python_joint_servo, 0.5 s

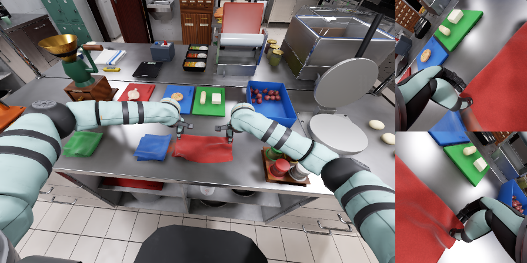R joints 55 31 -53 88 67 -97 87, 529 -87 887, -21 0 -98, 98 1 -21, 23, tips 13 22 104, 18 57 105, 3 57 105. L joints 74 46 -83 91 75 -72 90, 532 132 888, -20 1 -98, -98 3 20, 23, tips 13 -21 104, 18 -57 105, 4 -57 105. Torso joints 299. Base. Head 6 46. Camera 111 8 1423, 64 7 -77, 10 -100 -1
right.servo_j([0.967, 0.535, -0.925, 1.532, 1.175, -1.702, 1.526])
right.gripper.move(0.023)
right.move_thumb(0.013, 0.022, 0.104)
right.move_index(0.018, 0.057, 0.105)
right.move_middle(0.003, 0.057, 0.105)
left.servo_j([1.291, 0.796, -1.454, 1.591, 1.317, -1.265, 1.579])
left.gripper.move(0.023)
left.move_thumb(0.013, -0.021, 0.104)
left.move_index(0.018, -0.057, 0.105)
left.move_middle(0.004, -0.057, 0.105)
torso.move(0.299)
base.move(0.000, 0.000, 0.000)
head.move(0.098, 0.799)

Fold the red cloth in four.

right.servo_j([1.006, 0.551, -0.901, 1.558, 1.245, -1.765, 1.542])
right.move_middle(0.003, 0.058, 0.105)
left.servo_j([1.340, 0.825, -1.445, 1.622, 1.383, -1.302, 1.581])
left.gripper.move(0.022)
left.move_middle(0.004, -0.056, 0.105)
head.move(0.100, 0.799)
